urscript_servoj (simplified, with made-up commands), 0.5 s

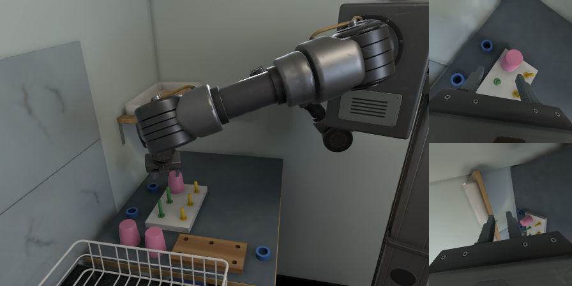R joints 9 -7 -17 137 42 -87 44, 522 -156 1172, 82 27 -50, -47 -15 -87, 25. L joints 70 38 -100 82 -32 -7 77, 630 203 972, 37 -43 -83, -76 -65 -1, 69. Torso joints 932. Base. Camera -3 888 1531, 48 -76 -44, -86 -52 -3
right: servoj([0.1537, -0.1292, -0.2995, 2.3930, 0.7313, -1.5119, 0.7746])
right: rq_move(197)
left: servoj([1.2275, 0.6595, -1.7388, 1.4269, -0.5568, -0.1139, 1.3447])
left: rq_move(95)
set_torso([0.932])
set_base([0.000, 0.000, 0.0000])

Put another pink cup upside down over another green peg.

right: servoj([0.1539, -0.1304, -0.2986, 2.3922, 0.7359, -1.5120, 0.7688])
left: servoj([1.3009, 0.7314, -1.7982, 1.2533, -0.7489, 0.0679, 1.2272])
set_base([0.000, 0.000, -0.0002])
